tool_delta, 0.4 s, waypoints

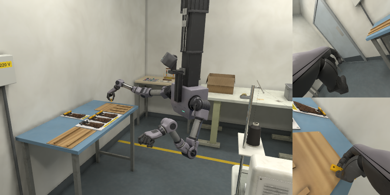R -381 720 2371, 0 100 0, -100 0 -1, 11, tips 15 31 124, 21 56 126, 5 59 125, -11 40 59, -27 38 54. L -6 702 1290, -42 88 -20, 80 47 38, 23, tips 15 -20 108, 23 -72 109, 5 -44 74, -11 -40 66, -27 -37 60. Base. Camera 773, 0 28 96, 100 -1 0

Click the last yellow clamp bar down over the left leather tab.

R582525490500499516489t503521493i499488495m500492497r500502497l500502497 L500500500500500500501t500500500m500500500r500500499l500500500 B500500500
